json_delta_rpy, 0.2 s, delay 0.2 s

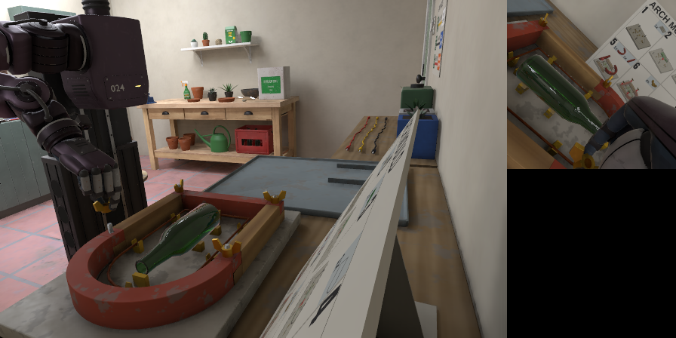R 395 -272 119, 4 0 -100, 98 18 4, 5, tips 13 27 104, 13 51 105, 6 38 54, -8 36 48, -19 35 44. Base. Camera 897 -550 321, -55 78 -29, 83 56 -6

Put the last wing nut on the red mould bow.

{"arm": {"position": {"x": -0.5, "y": -0.1, "z": -4.0}, "rotation": {"roll": 0.0, "pitch": 0.0, "yaw": -0.3}, "grip": 0.00}}
